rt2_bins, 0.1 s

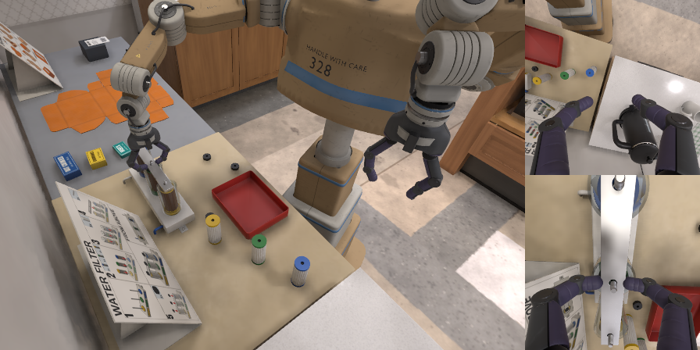R 448 -424 146, 0 0 -100, -95 32 0, 24, tips 0 -20 129, 0 21 129. L 405 237 462, 0 0 -100, -1 100 0, 54, tips 0 35 146, 0 -35 147. Base. Camera 871 255 888, -58 -37 -72, -56 82 4

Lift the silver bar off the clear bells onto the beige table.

0 128 128 133 128 128 128 236 128 128 128 128 128 128 128 128 128 128 128 128 146 128 128 128 128 128 128 128 128 128
